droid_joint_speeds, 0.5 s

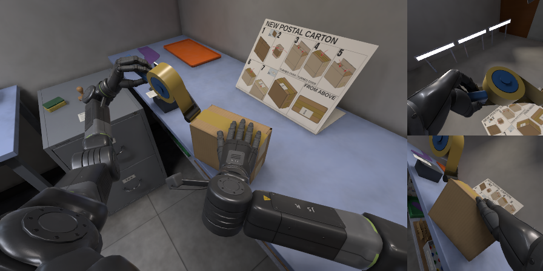R joints 75 -8 -90 107 5 -95 83, 406 209 885, 42 17 -89, 83 32 45, 31, tips 55 105 72, 27 146 94, 5 157 98, -18 148 94, -40 124 83. L joints 41 46 39 44 131 -101 -88, 466 557 1025, 72 -69 -8, 9 22 -97, 16, tips 12 -26 125, 21 -56 125, 5 -58 125, -12 -53 122, -27 -55 109. Torso joints 216. Base. Head 37 39. Camera 118 55 1306, 54 46 -70, 60 -80 -7

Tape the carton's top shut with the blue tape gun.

[0.00, 0.00, 0.00, 0.00, 0.00, 0.00, 0.00, 0.70, -0.004, 0.000, 0.003, 0.001, -0.003, 0.004, -0.001, -0.008, 0.006, 0.000, -0.004, 0.005, -0.001, -0.001, 0.003, 0.05, 0.00, 0.00, -0.23, 0.01, -0.08, -0.05, 0.99, 0.004, 0.000, 0.000, 0.000, -0.002, 0.000, 0.001, -0.003, 0.000, 0.000, 0.000, 0.000, 0.000, 0.000, 0.000, 0.000, 0.000, 0.000, 0.000, 0.00, 0.00]
